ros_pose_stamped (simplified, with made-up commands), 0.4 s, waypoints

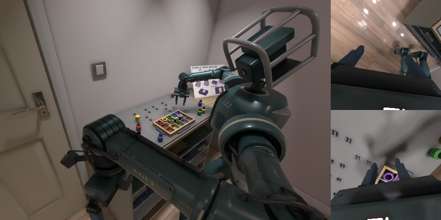R 365 -420 89, 2 -11 -99, -98 -22 0, 46. L 375 450 246, 0 0 -100, 0 -100 0, 110. Base. Camera 221 643 650, 20 -84 -51, -96 -28 8
right_pose: {position: {x: 0.3652, y: -0.4202, z: 0.0886}, orientation: {x: 0.779, y: -0.625, z: 0.043, w: 0.035}}
right_gripper: {position: 0.0464}
left_pose: {position: {x: 0.3750, y: 0.4503, z: 0.2457}, orientation: {x: 1.000, y: 0.000, z: 0.000, w: 0.000}}
left_gripper: {position: 0.1100}
base: {forward: 0.0000, left: 0.0000, turn_left: 0.000}

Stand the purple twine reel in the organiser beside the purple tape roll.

right_pose: {position: {x: 0.3978, y: -0.5721, z: 0.0881}, orientation: {x: 0.840, y: -0.529, z: 0.105, w: 0.068}}
left_pose: {position: {x: 0.3751, y: 0.4504, z: 0.2456}, orientation: {x: 1.000, y: 0.000, z: 0.000, w: 0.000}}
